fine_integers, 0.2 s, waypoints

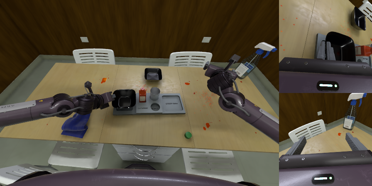R 618 -391 222, 83 -47 -29, -50 -87 0, 110. L 517 174 73, 69 -31 -65, 6 -88 48, 3. Base. Camera 130 3 611, 61 3 -79, 4 -100 0
61782,-39106,22172,22294,-5957,16490,11000,51652,17432,7345,24933,3271,9809,298,0,0,0

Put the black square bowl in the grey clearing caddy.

61753,-39059,22209,22293,-5955,16490,11000,51679,17512,7287,24878,3531,10545,39,-11,-25,-2
